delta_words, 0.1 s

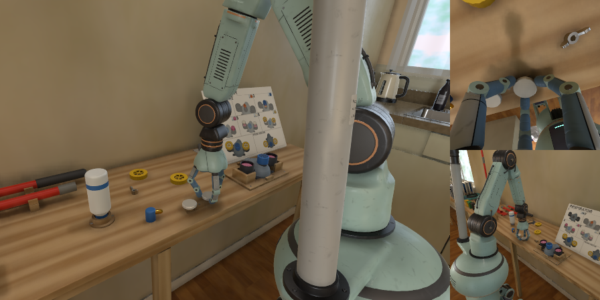R -16 415 650, 0 100 -1, 99 0 -14, 37, tips 0 -27 146, 23 13 146, -23 13 146. Base. Camera 438, 3 38 92, 100 -8 0

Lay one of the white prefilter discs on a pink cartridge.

R right 0 tipaway 0 close 16t500505498i492496497m507495497 B500500500
